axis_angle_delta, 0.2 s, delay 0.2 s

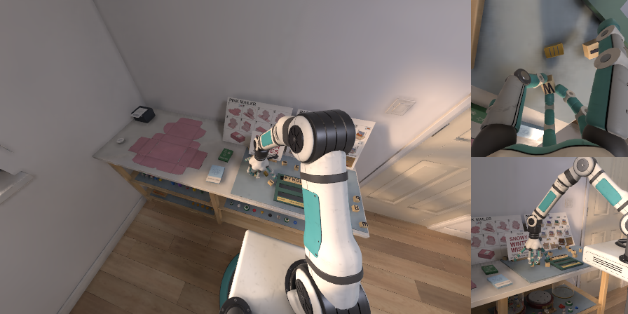R 533 241 46, 0 0 -100, -94 35 0, 24, tips 0 -20 146, 101 -33 138, 11 14 146, -13 18 147, -102 -33 138. Base. Camera 15 211 827, 59 19 -78, 30 -95 0

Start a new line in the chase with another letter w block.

position: -0.4 -4.4 3.2; rotation: -0.01 0.07 -1.00 23.5; gripper: 0.9; thumb: 0.0 0.6 -0.3; index: -0.7 0.3 0.4; middle: -0.3 -0.2 -0.1; ring: 0.4 -0.7 -0.3; little: 0.8 0.3 0.4
